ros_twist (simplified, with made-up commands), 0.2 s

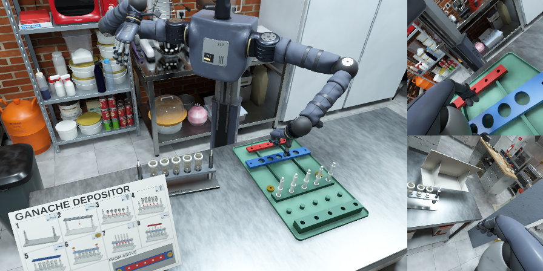R 378 -270 402, 0 0 -100, 100 0 0, 96, tips 15 -12 123, 21 106 124, 4 106 125, -13 107 122, -28 104 102. L 287 393 77, 0 0 -100, 73 69 0, 55, tips 15 -12 125, 24 -82 125, 7 -82 125, -10 -40 66, -21 -39 59. Base. Camera 1364 475 914, -74 -31 -60, -40 92 2

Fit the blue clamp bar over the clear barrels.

right_twist: {linear: {x: 0.000, y: 0.000, z: 0.000}, angular: {x: 0.00, y: 0.00, z: 0.00}}
right_gripper: {position: 0.096}
right_thumb: {thumb_x: 0.000, thumb_y: 0.000, thumb_z: 0.000}
right_index: {index_x: 0.000, index_y: 0.000, index_z: 0.000}
right_middle: {middle_x: 0.000, middle_y: 0.000, middle_z: 0.000}
right_ring: {ring_x: 0.000, ring_y: 0.000, ring_z: 0.000}
right_little: {little_x: 0.000, little_y: 0.000, little_z: 0.000}
left_twist: {linear: {x: -0.002, y: -0.002, z: -0.074}, angular: {x: 0.00, y: 0.00, z: 0.00}}
left_gripper: {position: 0.056}
left_thumb: {thumb_x: 0.000, thumb_y: 0.000, thumb_z: 0.000}
left_index: {index_x: 0.000, index_y: 0.000, index_z: 0.000}
left_middle: {middle_x: 0.000, middle_y: 0.000, middle_z: 0.000}
left_ring: {ring_x: 0.000, ring_y: 0.000, ring_z: 0.000}
left_little: {little_x: 0.000, little_y: 0.000, little_z: 0.000}
cmd_vel: {linear: {x: 0.000, y: 0.000}, angular: {z: 0.00}}
